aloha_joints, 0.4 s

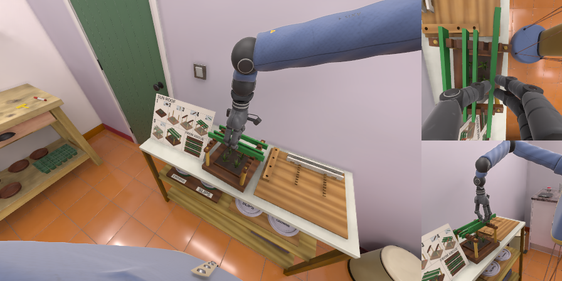R joints 112 5 -106 108 -70 19 20, 606 165 254, -3 0 -100, -99 12 3, 4, tips 0 -12 176, 15 14 178, -15 14 178. Torso joints 748. Base. Camera 130 35 746, 63 33 -71, 46 -89 0
[1.963, 0.085, -1.848, 1.882, -1.219, 0.327, 0.342, 0.02, 0.000, -0.012, 0.176, 0.015, 0.014, 0.178, -0.015, 0.014, 0.178, 0.748, 0.000, 0.000, 0.000]

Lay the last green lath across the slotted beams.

[1.944, 0.055, -1.849, 1.867, -1.206, 0.307, 0.362, 0.00, 0.000, 0.012, 0.163, 0.015, -0.007, 0.169, -0.015, -0.007, 0.169, 0.746, 0.000, 0.000, 0.000]
